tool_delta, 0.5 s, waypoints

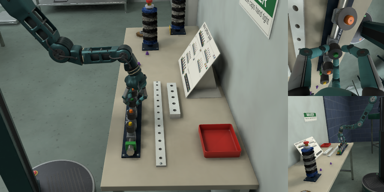R -84 783 1069, -21 98 4, -95 -21 23, 39, tips 0 -30 153, 22 13 153, -24 14 153. Base. Camera 895, -2 58 81, 100 3 0

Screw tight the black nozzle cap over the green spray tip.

R500501500500492535481t500505498i490494497m509495497 B500500500
